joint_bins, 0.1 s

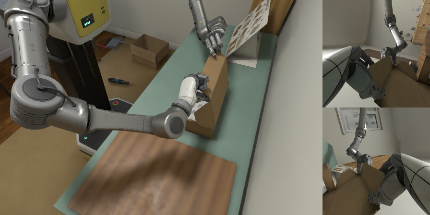R joints 64 57 -91 86 32 51 3, 688 -100 1036, 49 78 -39, -43 61 67, 29, tips 13 20 134, 16 82 136, 7 47 79, -11 44 71. L joints 58 60 -83 96 35 39 -4, 677 92 1039, 58 -72 -39, 37 65 -66, 35, tips 13 -14 135, 17 -84 135, 7 -47 81, -11 -44 71. Torso joints 752. Base. Camera 771 -633 1525, -29 58 -76, 90 44 0

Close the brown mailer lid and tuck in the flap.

132 128 124 126 131 129 142 77 128 128 128 128 129 128 128 128 128 128 128 128 133 128 122 127 134 130 139 42 128 123 127 128 132 127 128 128 127 128 128 127 128 128 128 128
